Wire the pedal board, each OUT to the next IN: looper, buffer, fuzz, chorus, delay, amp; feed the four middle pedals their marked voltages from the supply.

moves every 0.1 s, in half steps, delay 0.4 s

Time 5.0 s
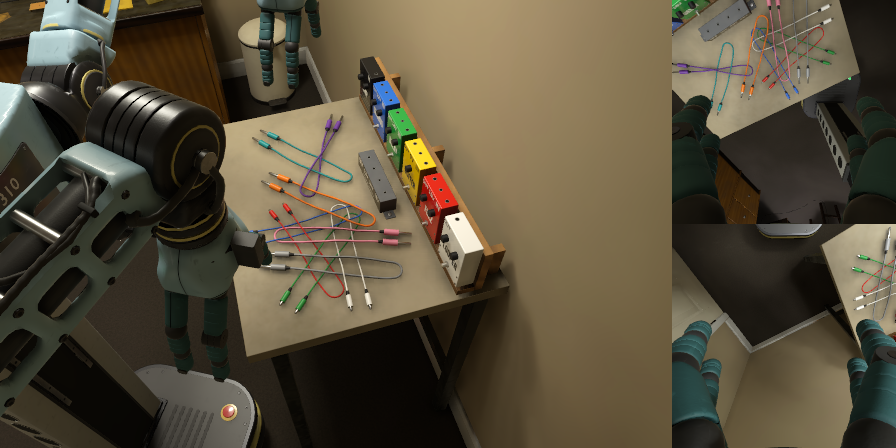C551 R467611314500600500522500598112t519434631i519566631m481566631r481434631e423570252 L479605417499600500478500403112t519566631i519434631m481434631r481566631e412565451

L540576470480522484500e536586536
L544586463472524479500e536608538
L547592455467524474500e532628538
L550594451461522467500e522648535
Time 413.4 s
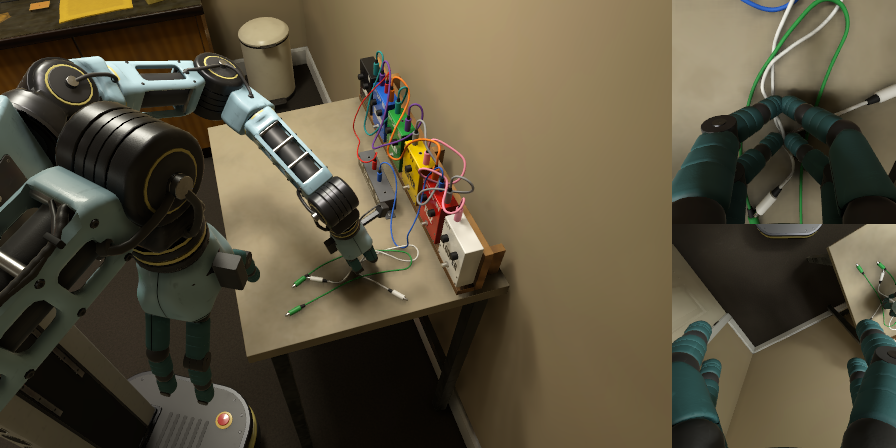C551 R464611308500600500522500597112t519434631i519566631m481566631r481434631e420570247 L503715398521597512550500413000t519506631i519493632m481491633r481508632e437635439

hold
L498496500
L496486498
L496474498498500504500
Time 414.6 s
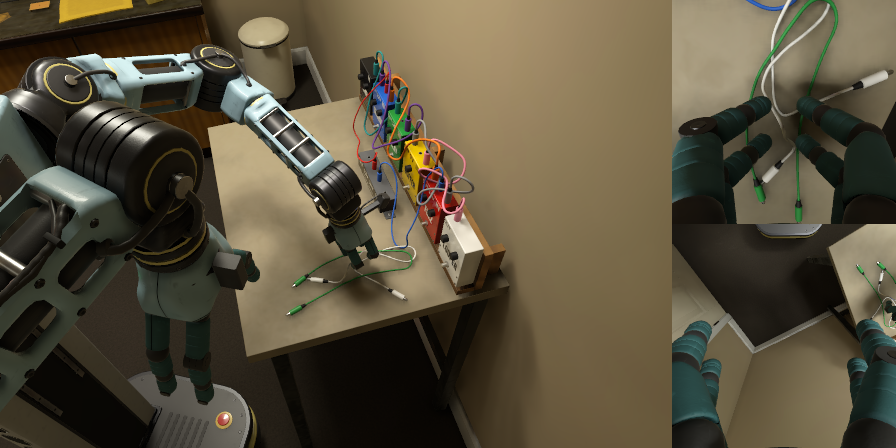C551 R464611308500600500522500597112t519434631i519566631m481566631r481434631e420570247 L500705396514599508549500413019t519518631i519482631m481481631r481518631e437631441

hold
L496498498
L491500489500502502500
L478506467500506502500e503518488
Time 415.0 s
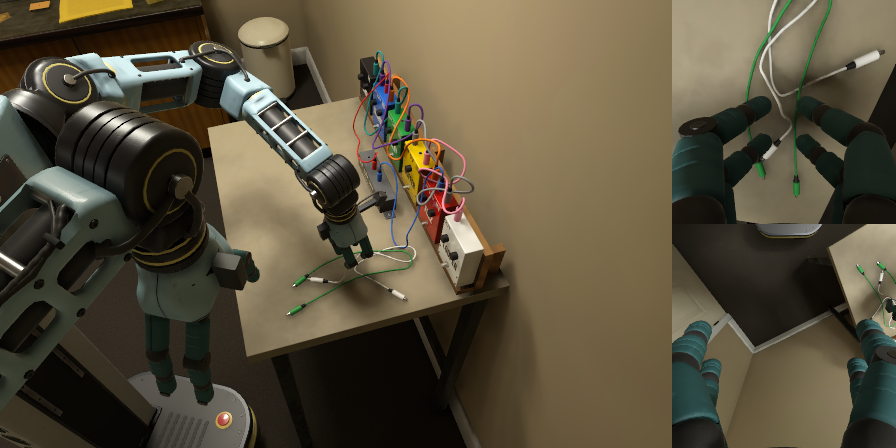C551 R464611308500600500522500597112t519434631i519566631m481566631r481434631e420570247 L498702394511599506549500413019t519518631i519482631m481481631r481518631e437630441

L457514439500510504500e496546477
L435520412497512506500e484574466
L416520404495510508500e466598458
L407516411493502507500e447610454
L407512435493494507500m500501500e429608454
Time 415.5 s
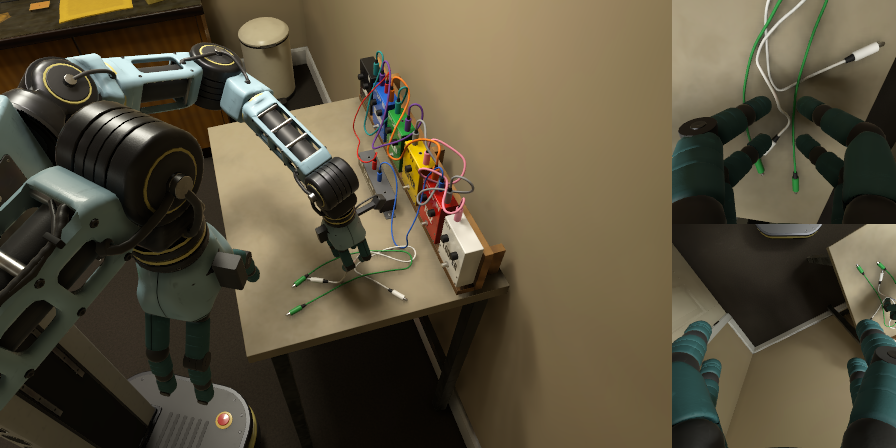C551 R464611308500600500522500597112t519434631i519566631m481566631r481434631e420570247 L496703390510599506546500411019t519518631i519482631m481481631r481518631e437633440

L416508462495486506500e420596459
L431506486499482506500e427574466
L452504499500484504500e446548476
hold
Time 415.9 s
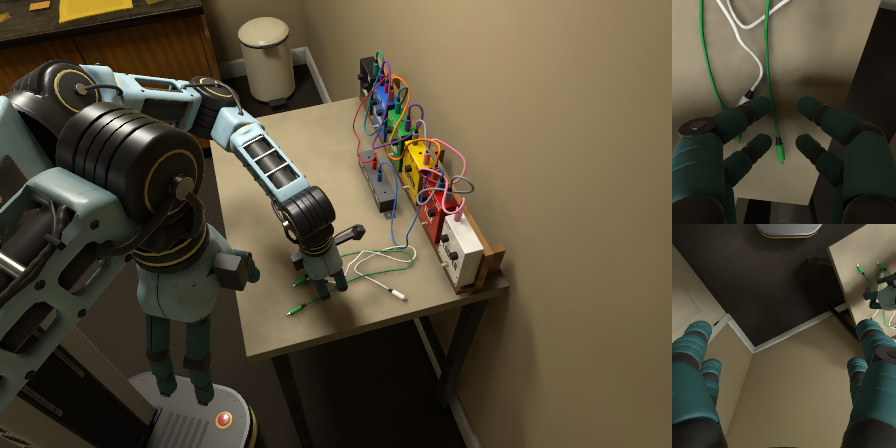C551 R464611308500600500522500597112t519434631i519566631m481566631r481434631e420570247 L482706376507600502543499410019t519518631i519482631m481482631r481519631e430648434

hold
hold
hold
hold
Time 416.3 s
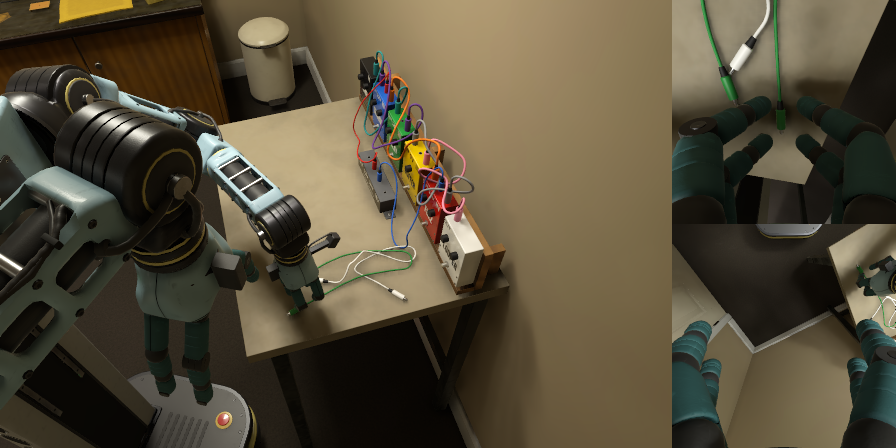C551 R464611308500600500522500597112t519434631i519566631m481566631r481434631e420570247 L474707374504600501551499414019t519518631i519482631m481482631r481519631e421658430

L502518504502496500500e506496501
L505538507502494500500e509492505
L507552507502494500500
L504554504
L502546502500498500500
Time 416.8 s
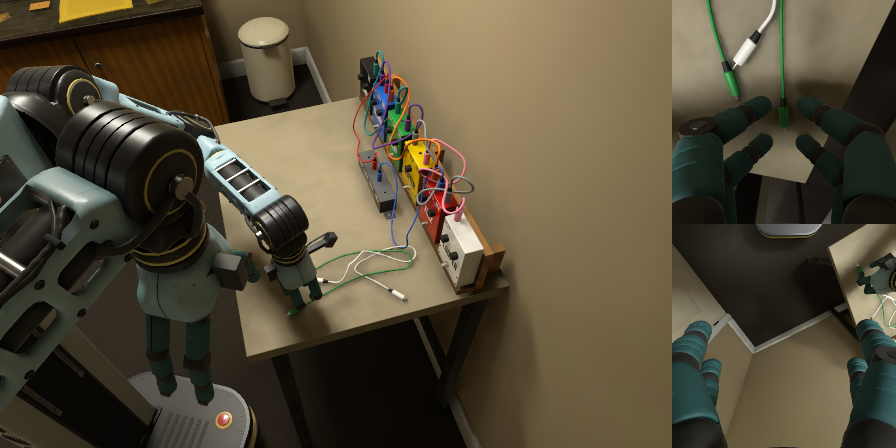C551 R464611308500600500522500597112t519434631i519566631m481566631r481434631e420570247 L473707374504600502551500414019t519518631i519482631m481482631r481519631e420658430

L500534502
L498520500
hold
hold
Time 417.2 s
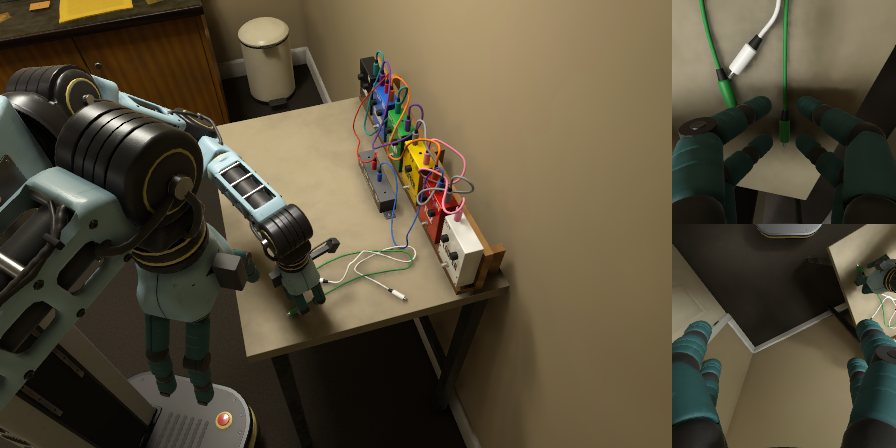C551 R464611308500600500522500597112t519434631i519566631m481566631r481434631e420570247 L474715375503600503554501416019t519518631i519482631m481482631r481519631e421658430

Lt500495500i500504500m500505500r500496500
hold
Lt500495500i500504500m500505500r500496500
Lt500495500i500504500m500505500r500496500
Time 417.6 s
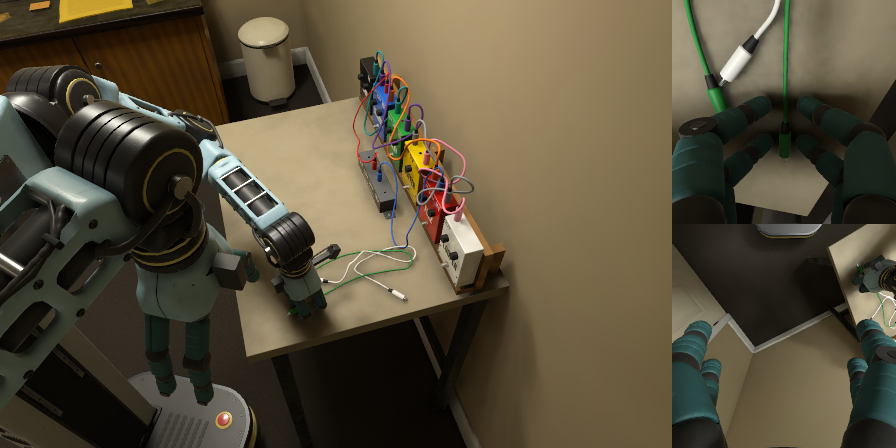C551 R464611308500600500522500597112t519434631i519566631m481566631r481434631e420570247 L474718375503600503554501416019t519518631i519482631m481482631r481518631e421658429

Lt500495500i500504500m500505500r500496500
Lt500495500i500504500m500505500r500496500
Lt500495500i500504500m500505500r500496500
Lt500496500i500504500m500506500r500501500
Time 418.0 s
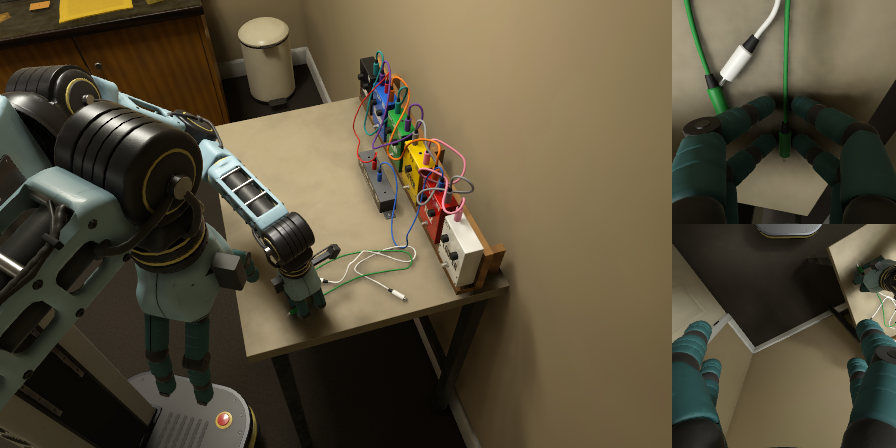C551 R464611308500600500522500597112t519434631i519566631m481566631r481434631e420570247 L474718375503600503554501416010t519512631i519486631m481486631r481515631e421658429

Lt500495500i500504500m500501499r500501500
Lt500494500i500505500m500501499
Li500505500
Li500507499
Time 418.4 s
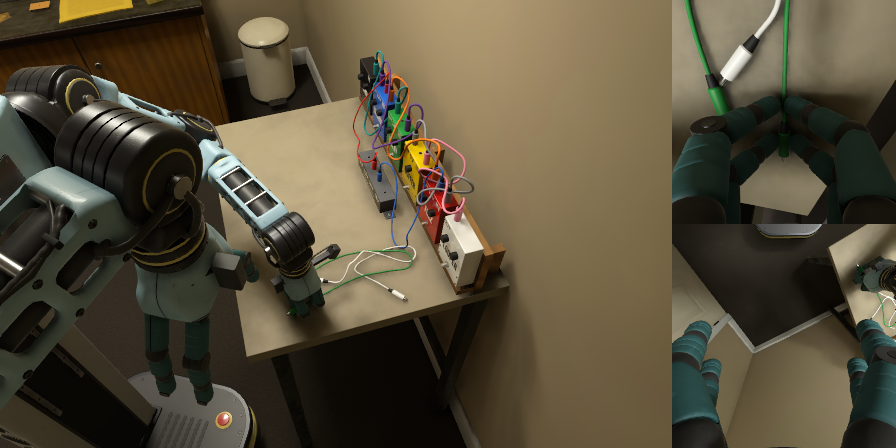C551 R464611308500600500522500597112t519434631i519566631m481566631r481434631e420570247 L474718375503600503554501416000t519506631i519490631m481488632r481512631e421658429

Li500508499
Li500507498
Lt500493497i500510496m500506498r500494498
Lt500489495i500514493m500511496r500489496
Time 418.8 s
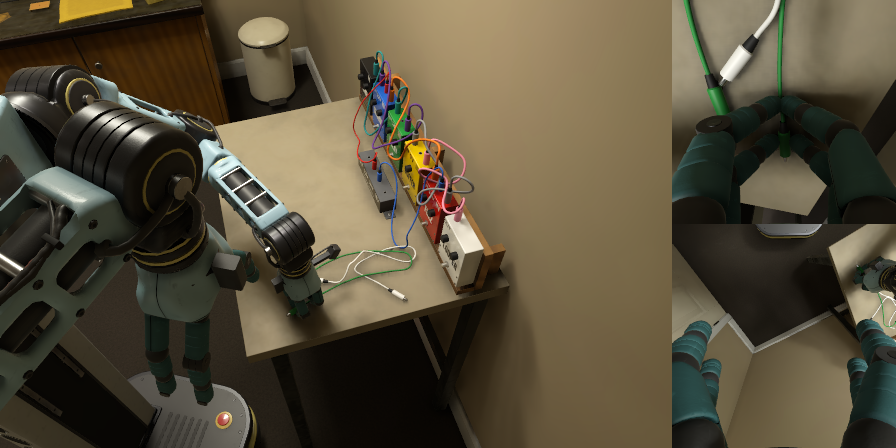C551 R464611308500600500522500597112t519434631i519566631m481566631r481434631e420570247 L474718375503600503554501416000t519504633i519491633m481488631r481513631e421658429

hold
Lt500491495i500512494m500508497r500492497
hold
hold
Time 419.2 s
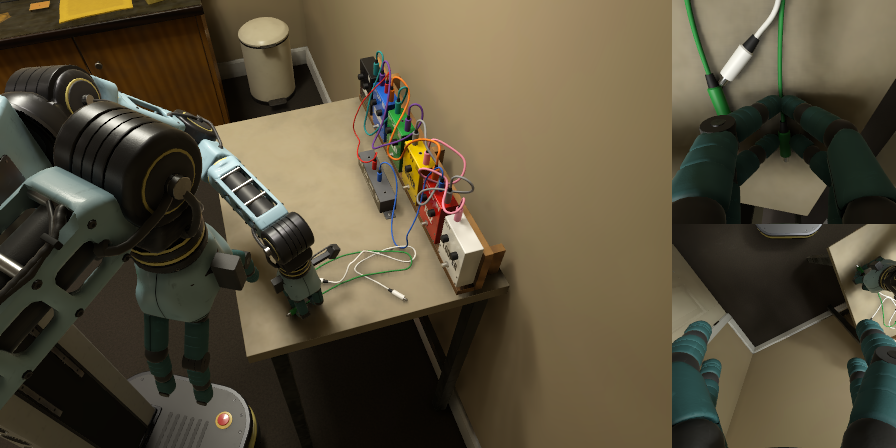C551 R464611308500600500522500597112t519434631i519566631m481566631r481434631e420570247 L474718375503600503554501416000t519504633i519492633m481489631r481512631e421658429

hold
L498490504500498500500
L497478510500496500500
L497468528498492500500
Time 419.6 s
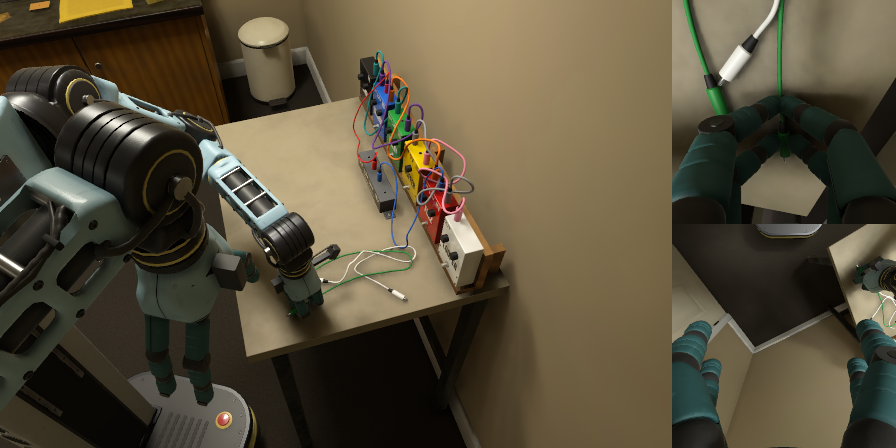C551 R464611308500600500522500597112t519434631i519566631m481566631r481434631e420570247 L474718375503600503554501416000t519503632i519492632m481490631r481511631e421658429

L497466544498486502500
L497476560498480504500
L497486564498478504500
L497500566498478504500
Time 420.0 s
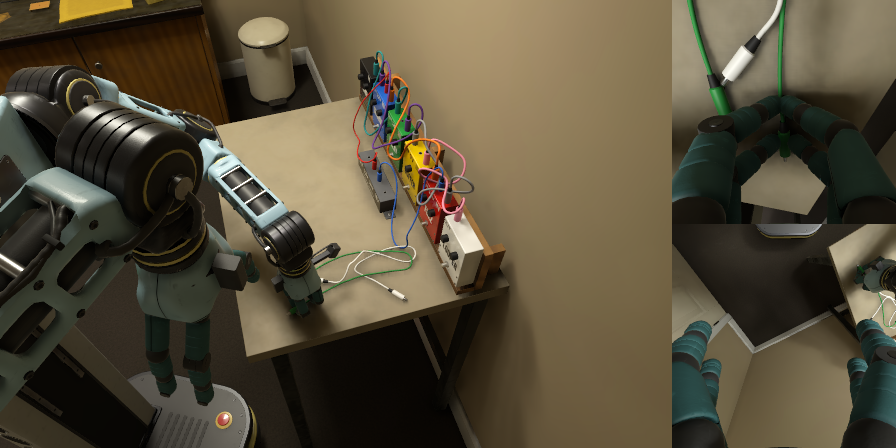C551 R464611308500600500522500597112t519434631i519566631m481566631r481434631e420570247 L474717376503600503555500416000t519503632i519492632m481490631r481511631e420657431

L497508560498480504500
L497512544500486502500
L497512524t500492496r500493497
L497512510t500496497i500508496m500505498r500495498
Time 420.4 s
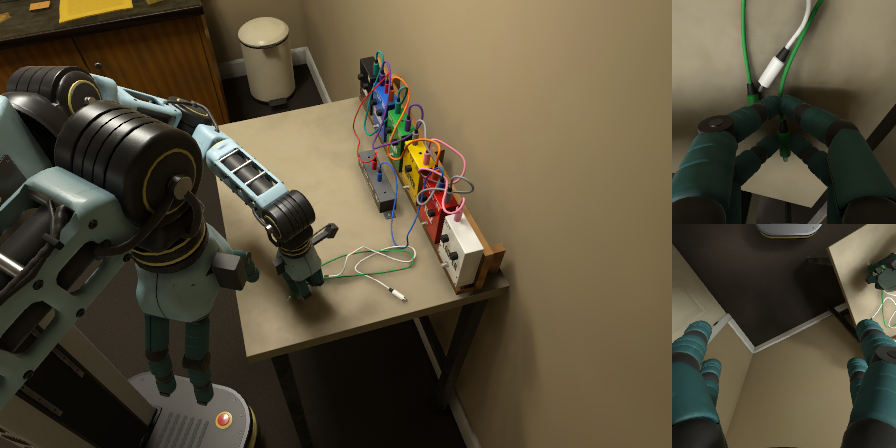C551 R464611308500600500522500597112t519434631i519566631m481566631r481434631e420570247 L474713385501600501563500422000t519503632i519492632m481490631r481511631e417653437

L498510502t500505499i500500498m500500499r500500499
Lt500510499i500495499m500497500r500503500
L498504500500500500500t500510499i500494499m500496500
Lt500509500i500495500r500503501
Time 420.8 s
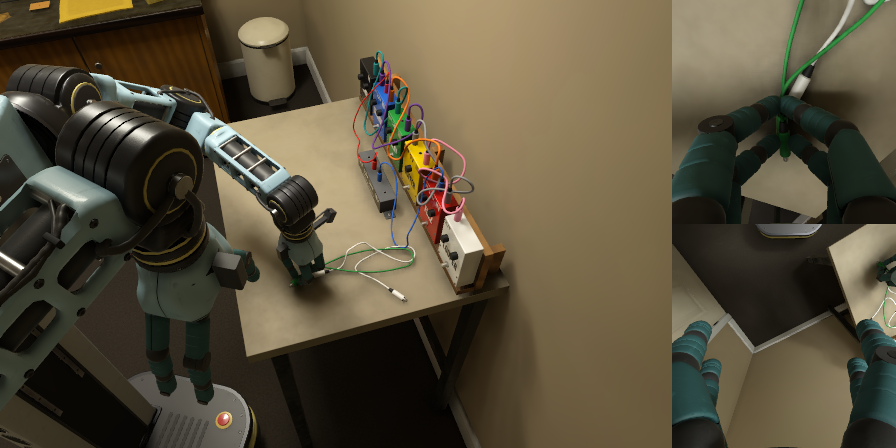C551 R464611308500600500522500597112t519434631i519566631m481566631r481434631e420570247 L474715392500600500569500427000t519503632i519492632m481490631r481511631e415651440

Lt500507500r500501501
Lt500500501i500505500m500505500r500496500
Li500505500m500505500r500495500
Li500505500m500505500r500495500
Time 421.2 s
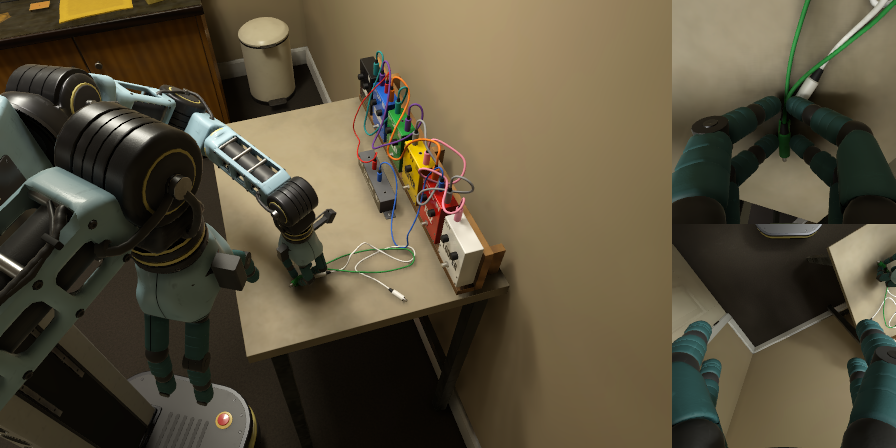C551 R464611308500600500522500597112t519434631i519566631m481566631r481434631e420570247 L474716392500600501569500428007t519511630i519488631m481487631r481513631e415651440

Lt500497501i500505500m500499500r500501500
Lt500497501i500505500m500500499r500501499
Lt500497501i500505500
Lt500496501i500505500
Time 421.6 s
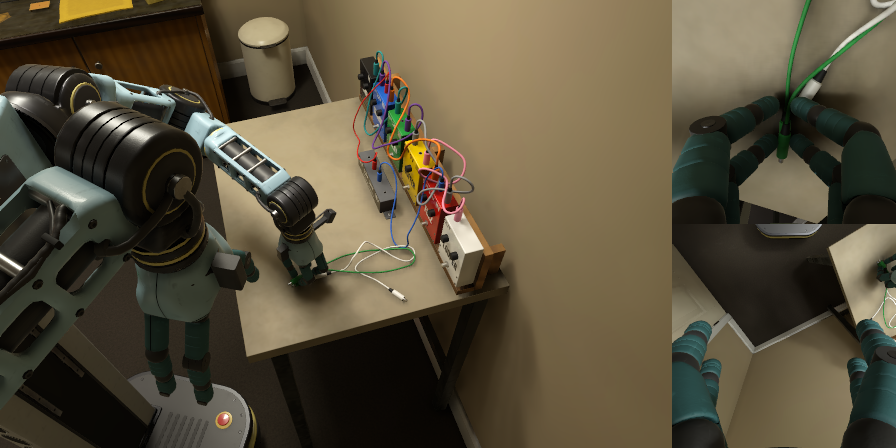C551 R464611308500600500522500597112t519434631i519566631m481566631r481434631e420570247 L474716392500600501569500428004t519511630i519490631m481488632r481512631e415651440

Lt500495500i500506499
Lt500494499i500506499
Lt500496499i500505498
Lt500493497i500511495m500507498r500493498
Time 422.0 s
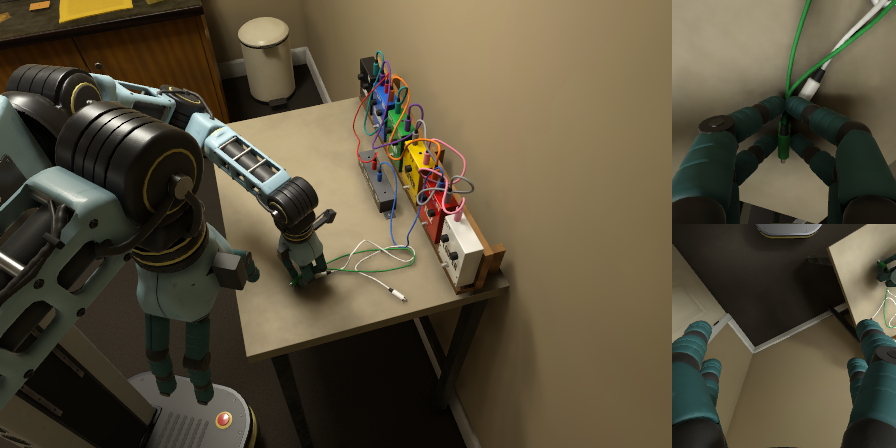C551 R464611308500600500522500597112t519434631i519566631m481566631r481434631e420570247 L474716392500600501569500428000t519508631i519494632m481487631r481513631e415651440

Lt500489494i500517491m500513495r500487495
Lt500486493i500521489m500517493r500483493
hold
Lm500515493r500485493
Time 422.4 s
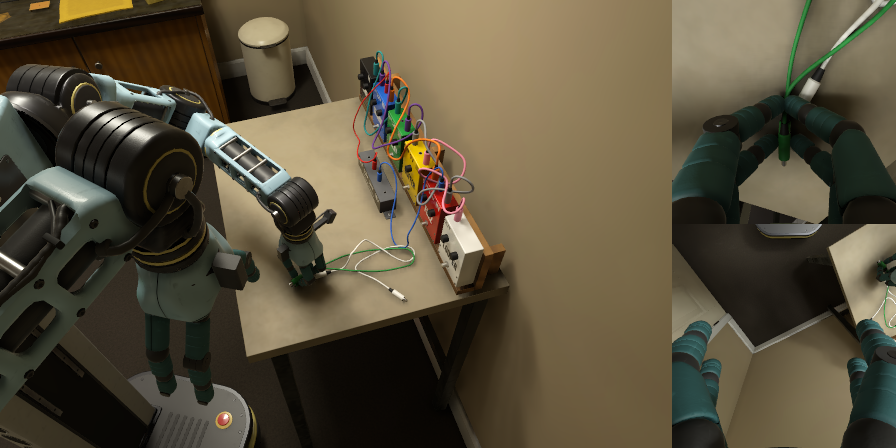C551 R464611308500600500522500597112t519434631i519566631m481566631r481434631e420570247 L474716392500600501569500428000t519507632i519494633m481488631r481513631e415651440

hold
hold
L498474500500502500500t500484492i500525486m500519490r500480491
L500446502502506498500t500484491i500526484m500520489r500479489e505488509
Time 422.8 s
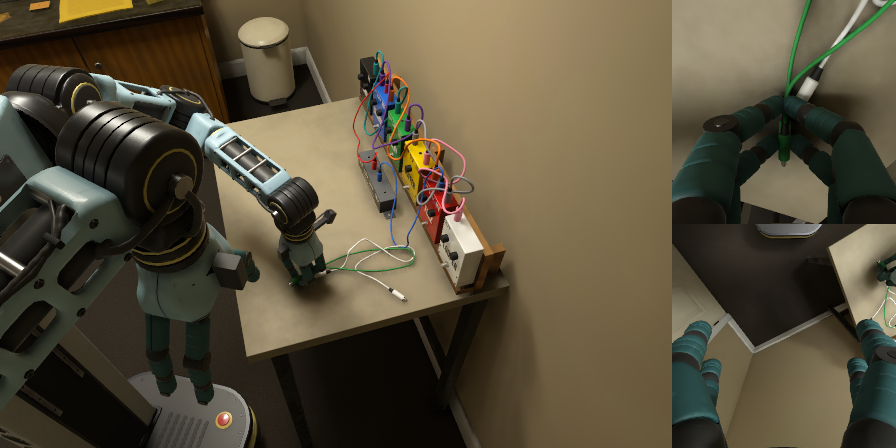C551 R464611308500600500522500597112t519434631i519566631m481566631r481434631e420570247 L474716392500600501569500428000t519506632i519494632m481490630r481511630e415651440

L505410509502512496500m500521489e510474519
L510384521504516496500t500484491
L516370536505518494500
L522366553507520491500
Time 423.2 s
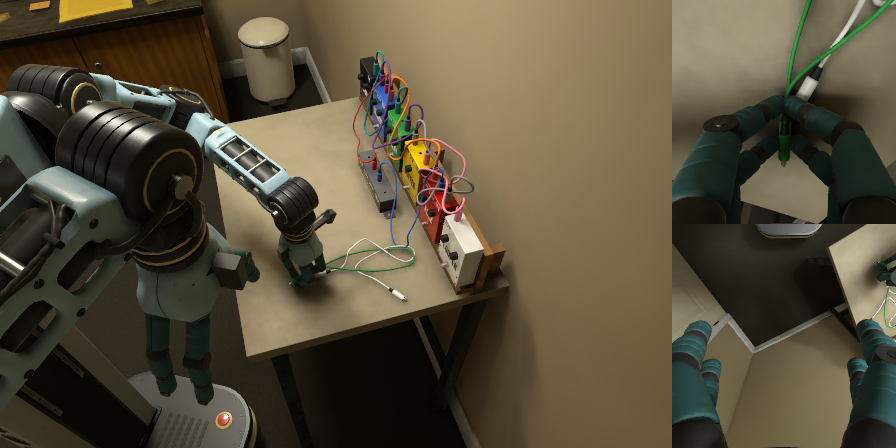C551 R464611308500600500522500597112t519434631i519566631m481566631r481434631e420570247 L474715392500600501569500427000t519506632i519495632m481490630r481511630e415650441

L530374570510524487500
L537382583512526485500e497416548
L542394595514530479500e483410548
L545406602517532474500e469424541
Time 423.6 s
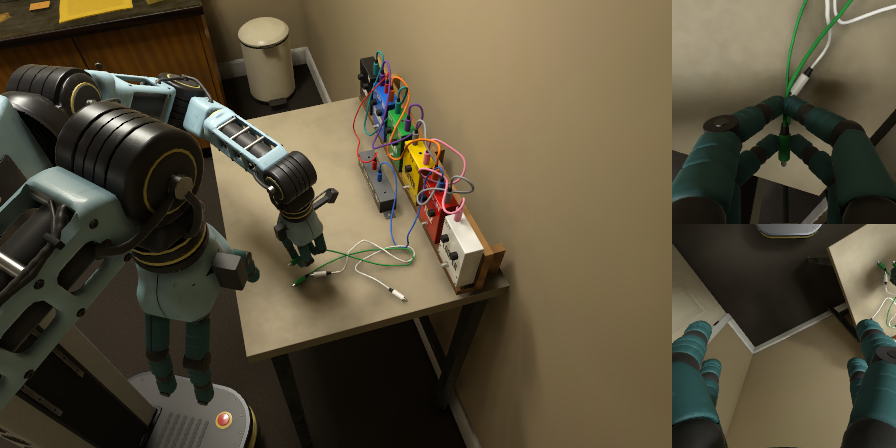C551 R464611308500600500522500597112t519434631i519566631m481566631r481434631e420570247 L476697396503600502562500422000t519505631i519495632m481490630r481511630e417642446

L547422600518534468500e453466527
L547434598518534466500
L546446596516532462500
L542456595517530460500
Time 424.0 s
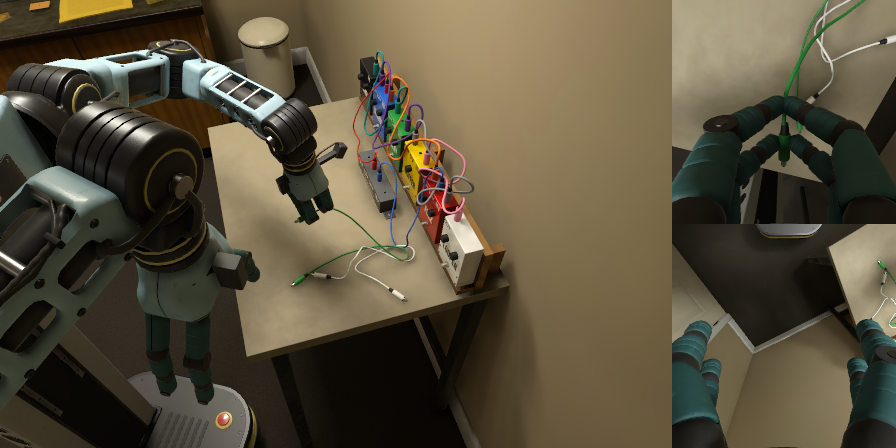C551 R464611308500600500522500597112t519434631i519566631m481566631r481434631e420570247 L483679410513599507551500414000t519505631i519495632m481490630r481511630e415629454

L538466593517528458500
L536472591515526455500
L535480586513522453500
L535484584512520451500
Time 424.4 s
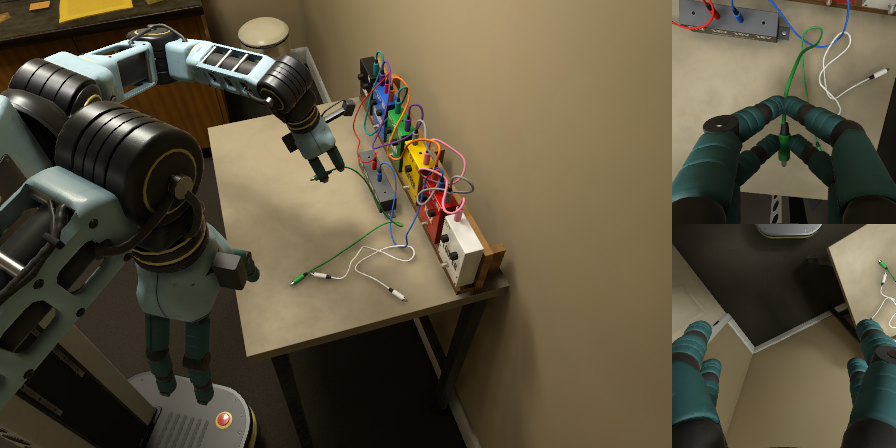C551 R464611308500600500522500597112t519434631i519566631m481566631r481434631e420570247 L491669424533594510533499406000t519505631i519495632m481490630r481511630e406632455

L533488582512518451500
L531492580510514449500
L532496576508510447500
L532500574508506447500
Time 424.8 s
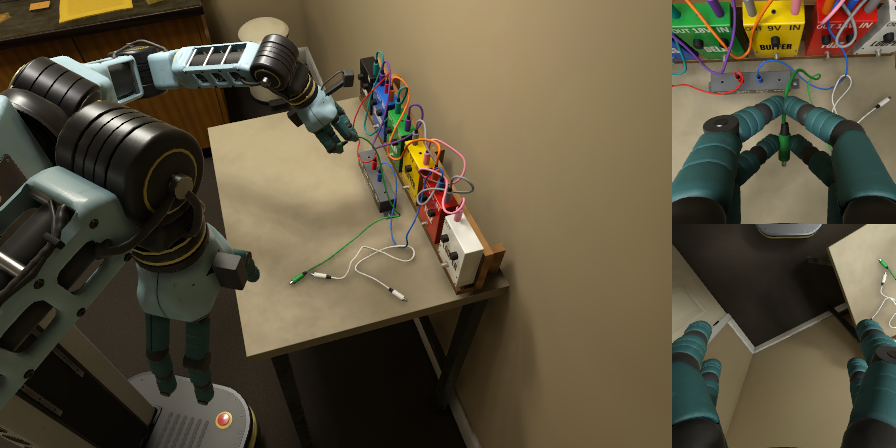C551 R464611308500600500522500597112t519434631i519566631m481566631r481434631e420570247 L498664438555583510519499402000t519505631i519495632m481490630r481511630e395639452

L532502570506502446500
L533506566506498446500
L533510562506494446500
L536514558506492446500
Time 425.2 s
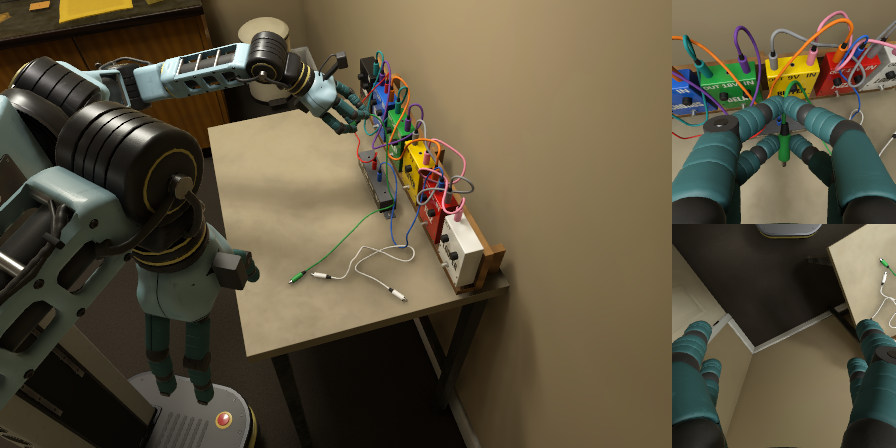C551 R464611308500600500522500597112t519434631i519566631m481566631r481434631e420570247 L504663451576565508510499401000t519505631i519495632m481490630r481511630e387645448

L536518554506488446500
L537520550508486447500
L537524544508482449500
L540528537510482451500
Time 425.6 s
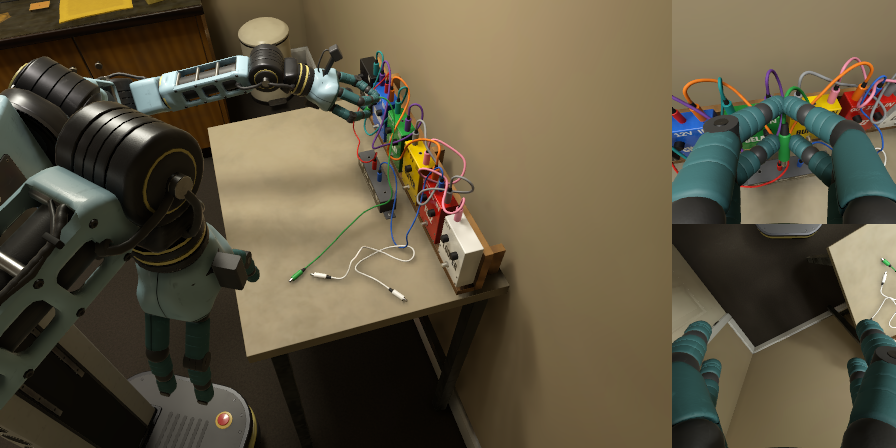C551 R464611308500600500522500597112t519434631i519566631m481566631r481434631e420570247 L510663462591541510511500401000t519505631i519495632m481490630r481511630e385650444

L541530529509482453500
L540530521509482457500
L527522511508486469500
L514512502504492482500
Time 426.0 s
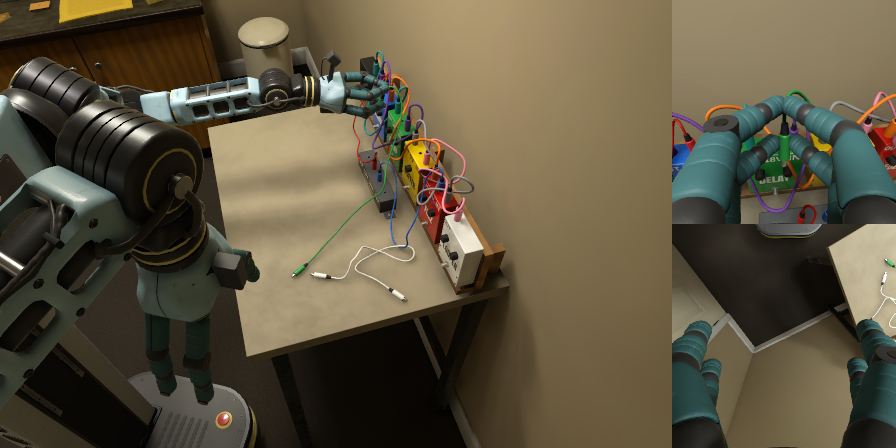C551 R464611308500600500522500597112t519434631i519566631m481566631r481434631e420570247 L517665471598513518518500402000t519505631i519495632m481490630r481511630e390654441

L504504498
hold
hold
hold
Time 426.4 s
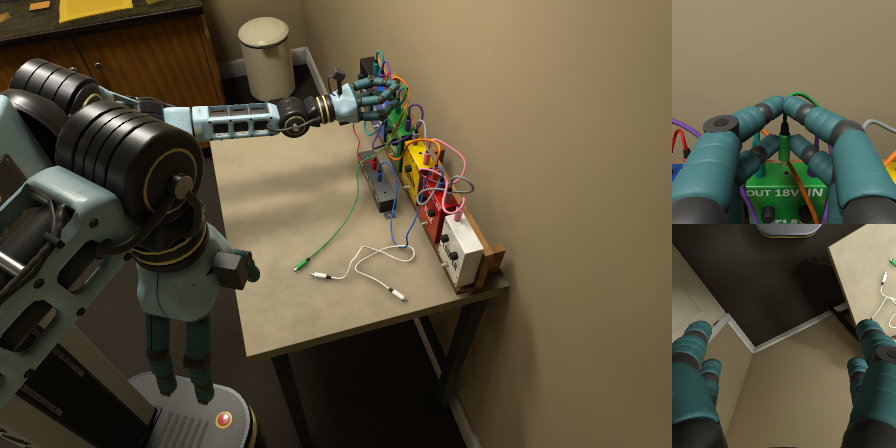C551 R464611308500600500522500597112t519434631i519566631m481566631r481434631e420570247 L523669475596491526526500404000t519505631i519495632m481490630r481511630e399657438

hold
hold
hold
hold
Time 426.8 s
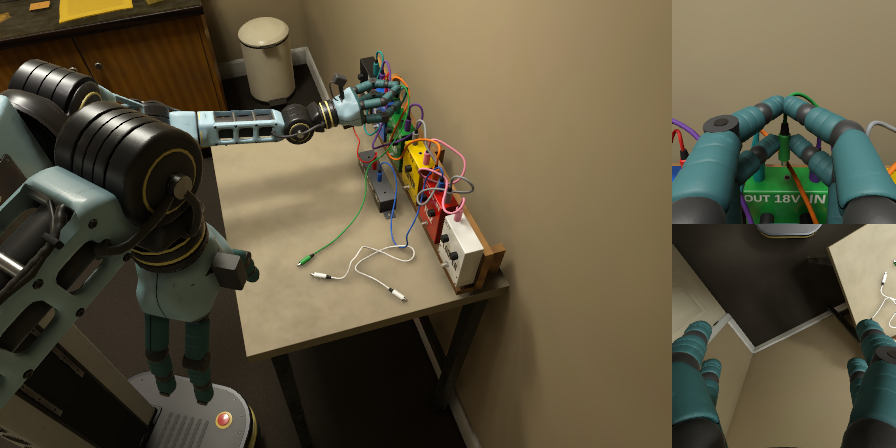C551 R464611308500600500522500597112t519434631i519566631m481566631r481434631e420570247 L523670475596489527527500404000t519505631i519495632m481490630r481511630e399657437

hold
hold
L498512498500500498500t500482490i500529481m500524487r500475487
L500524498t500476485i500537472m500532479r500468479
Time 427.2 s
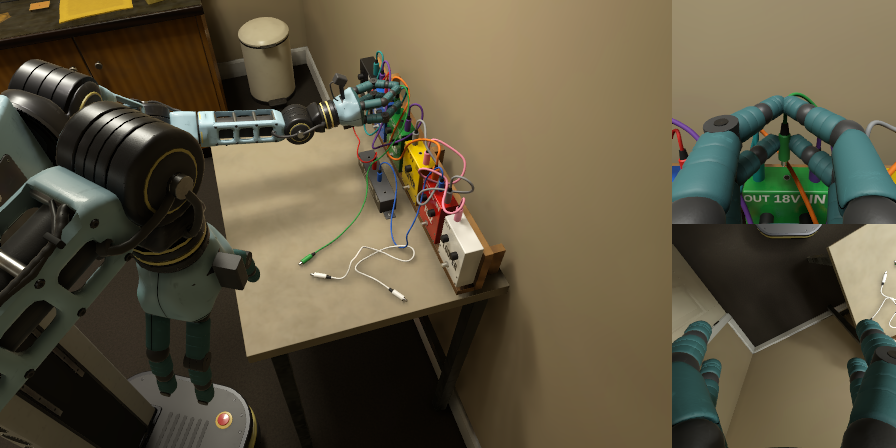C551 R464611308500600500522500597112t519434631i519566631m481566631r481434631e420570247 L523670475596489527527500404000t519505631i519495632m481490630r481511630e399657437

L502534498i500538471m500533478r500467478
L506532499r500467478
L510526499t500476485
L514516500
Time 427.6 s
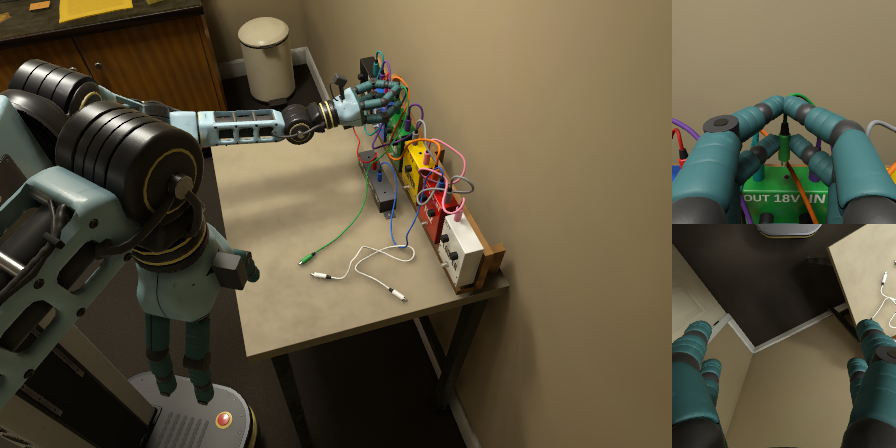C551 R464611308500600500522500597112t519434631i519566631m481566631r481434631e420570247 L523671474596489527527499404000t519505631i519495632m481490630r481511630e400657437

L516508500
L514502500
L508504499
L504508498
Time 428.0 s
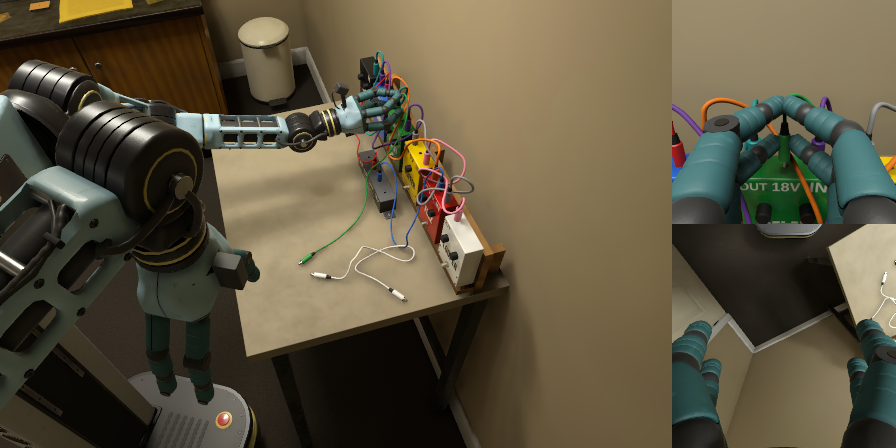C551 R464611308500600500522500597112t519434631i519566631m481566631r481434631e420570247 L525676475596488527527499404000t519505631i519495632m481490630r481511630e404657437

L500516498
L498520498
L496522498
L496526498
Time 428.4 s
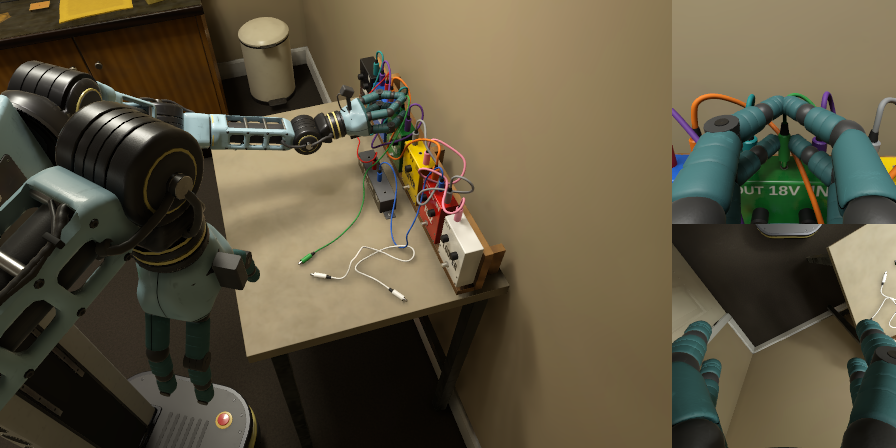C551 R464611308500600500522500597112t519434631i519566631m481566631r481434631e420570247 L527677475596488527527499404000t519505631i519495632m481490630r481511630e406656437

hold
L498520500
hold
hold
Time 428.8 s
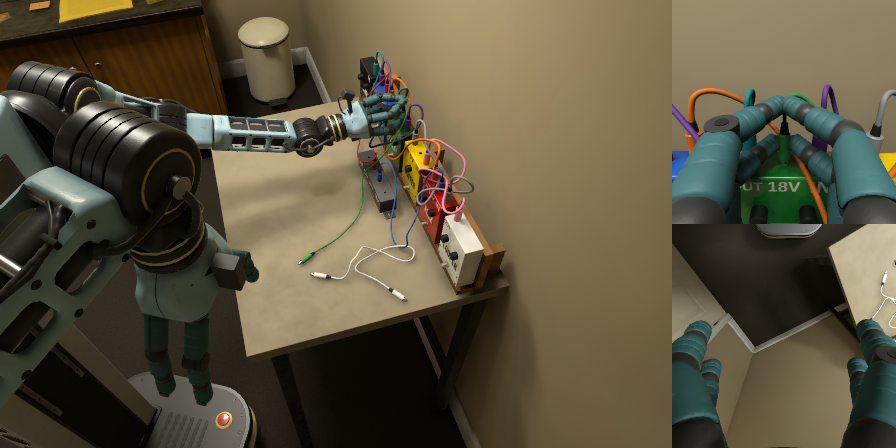C551 R464610308500600500522500597112t519434631i519566631m481566631r481434631e420570247 L527679475595487527527500404000t519505631i519495632m481490630r481511630e408656437

hold
hold
L496506498
L496502498
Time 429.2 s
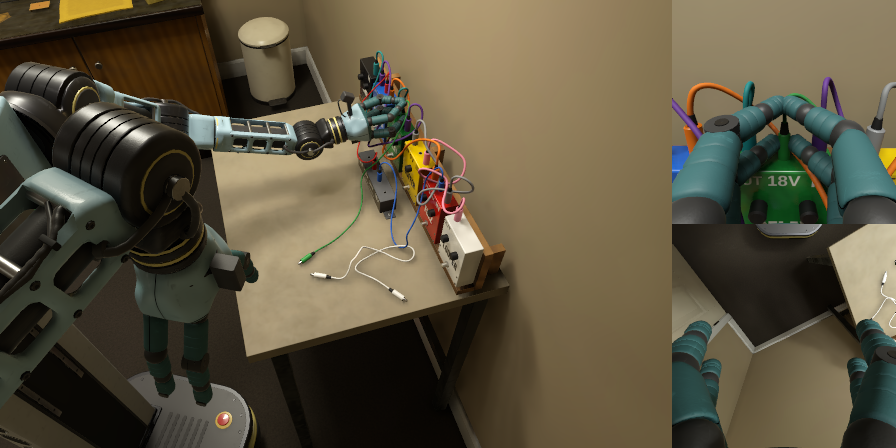C551 R464611308500600500522500597112t519434631i519566631m481566631r481434631e420570247 L527680475595487527527500404000t519505631i519495632m481490630r481511630e409656437

L496498498
L496496498
hold
L496496498
hold
